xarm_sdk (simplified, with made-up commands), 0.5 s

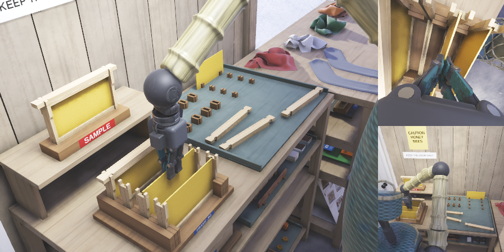R 591 158 1000, -1 -1 -100, -100 -1 1, 2. Base. Camera 83 707 1614, 53 -65 -55, -80 -60 -5
arm.set_servo_cartesian([590.8, 157.9, 999.9, 179.7, -0.4, -89.5])
arm.set_gripper_position(18)
base.move(0.0, 0.0, 0.0)

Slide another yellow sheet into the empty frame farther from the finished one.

arm.set_servo_cartesian([590.2, 158.6, 986.4, 179.8, -0.3, -89.5])
arm.set_gripper_position(0)
base.move(-0.1, 0.0, 0.0)
